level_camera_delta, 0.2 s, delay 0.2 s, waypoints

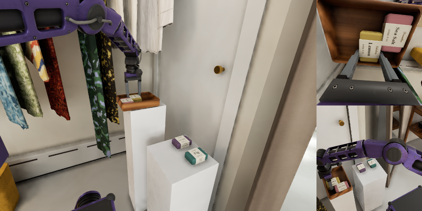R -130 255 750, -1 100 6, -89 2 -45, 54. Camera 1070, 1 38 93, 100 -3 0

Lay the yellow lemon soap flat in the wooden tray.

R498502499500500500491
